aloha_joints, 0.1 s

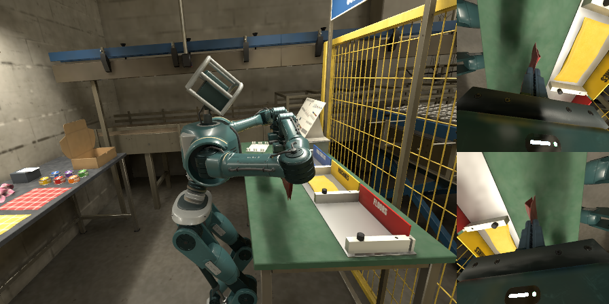R joints 97 35 -76 120 101 -102 -3, 354 -98 177, 5 0 -100, -100 0 -5, 2. L joints 99 30 -78 117 101 -102 -1, 357 74 178, 5 1 -100, 100 0 5, 2. Torso joints 358. Base. Camera 155 -997 559, -5 95 -30, 100 3 -7
[1.722, 0.519, -1.355, 2.047, 1.769, -1.774, -0.017, 0.02, 1.699, 0.606, -1.327, 2.101, 1.771, -1.784, -0.048, 0.02, 0.358, 0.000, 0.000, 0.000]

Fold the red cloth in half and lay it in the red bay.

[1.738, 0.398, -1.384, 1.963, 1.732, -1.753, 0.012, 0.00, 1.685, 0.724, -1.315, 2.130, 1.750, -1.798, -0.143, 0.00, 0.359, 0.000, 0.000, 0.000]
